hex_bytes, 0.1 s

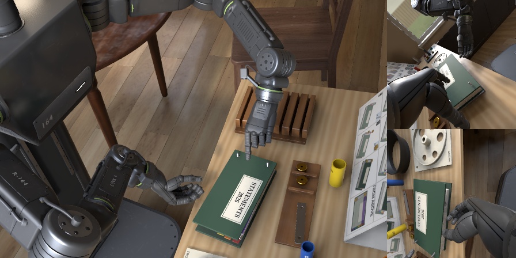R -94 861 627, 94 15 31, -2 93 -37, 19, tips 12 24 105, 17 55 106, 3 55 105, -11 55 102, -23 57 92. L 53 827 720, 0 100 0, 46 0 89, 61, tips 12 11 103, 13 -88 104, 5 -37 64, -8 -34 56, -18 -33 50. Base. Camera 915, -9 72 68, 99 12 0

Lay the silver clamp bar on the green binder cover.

8227F88017EE845865ADD8017BE8008008418008008428017FF8478077FF8478007E77F37FE7F97E87C75587FF7BB80C80385380A800800800800800800800800800800800800
